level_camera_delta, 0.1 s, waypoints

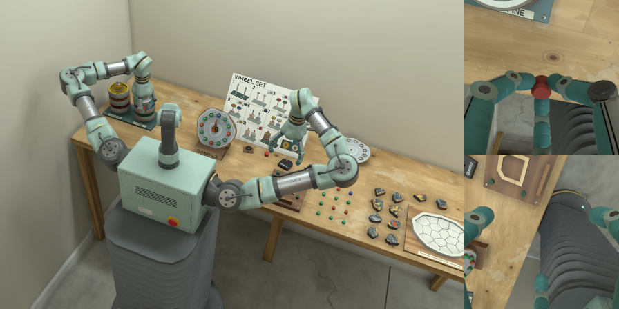R 317 1097 1157, -1 100 0, -50 0 -86, 110, tips 0 -63 147, 54 31 147, -54 31 147. L -279 1232 1510, 0 100 0, 93 0 38, 16, tips 0 15 146, 14 -8 146, -15 -8 146. Base. Camera 1409, 7 70 71, 100 -10 0

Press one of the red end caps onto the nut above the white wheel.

R500500499500500500501t500499500i501500500m500501500 L495482523501483500485t500493497i491504496m509505495 B500500500
